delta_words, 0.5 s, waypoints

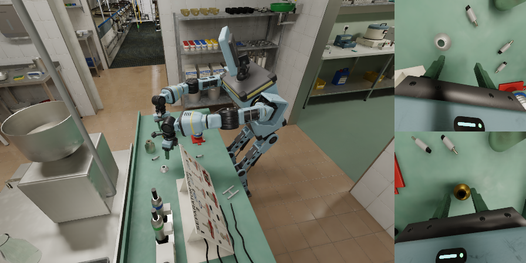R -250 809 1049, 9 97 -23, -94 1 -33, 48. L -182 787 794, -10 99 2, 21 0 98, 70. Base. Camera 875, -2 62 78, 100 2 0

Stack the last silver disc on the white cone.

R away 1 ccw 1 L left 40 down 28 near 53 ccw 20 tipleft 2 B500500500
